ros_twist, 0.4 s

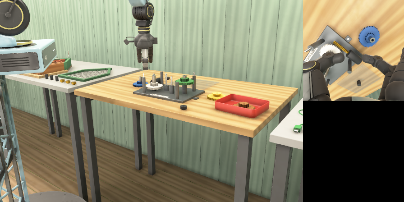R 587 326 109, 0 4 -100, 16 99 4, 43, tips 0 -35 158, 30 124 157, 0 32 160, -30 122 159. Base. Camera 354 -1092 387, 17 94 -30, 98 -19 -3

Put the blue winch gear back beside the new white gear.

twist: {linear: {x: -0.035, y: 0.146, z: -0.067}, angular: {x: -0.01, y: 0.01, z: -1.04}}
gripper: {position: 0.043}
thumb: {thumb_x: 0.000, thumb_y: 0.000, thumb_z: 0.000}
index: {index_x: 0.000, index_y: 0.000, index_z: 0.000}
middle: {middle_x: 0.000, middle_y: 0.000, middle_z: 0.000}
ring: {ring_x: 0.000, ring_y: 0.001, ring_z: -0.002}
cmd_vel: {linear: {x: 0.000, y: 0.000}, angular: {z: 0.000}}
